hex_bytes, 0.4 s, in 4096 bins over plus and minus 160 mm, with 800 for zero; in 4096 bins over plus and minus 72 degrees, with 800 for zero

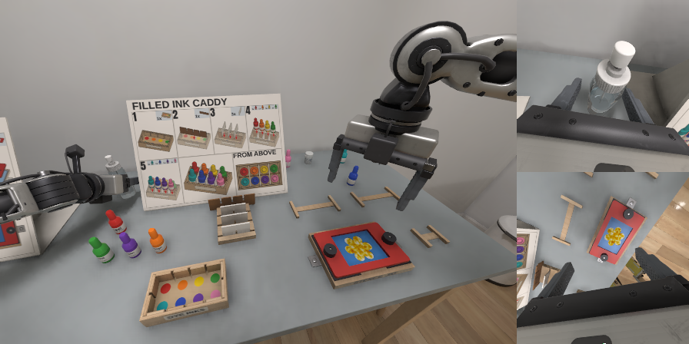R 197 223 263, 0 100 0, 77 0 -63, 110. L -404 346 441, -7 52 85, 100 1 7, 74. Base. Head -6 35. Camera 395, 0 58 81, 100 0 0

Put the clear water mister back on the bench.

80080080080080080000080A7FD746800800800541800800800800800
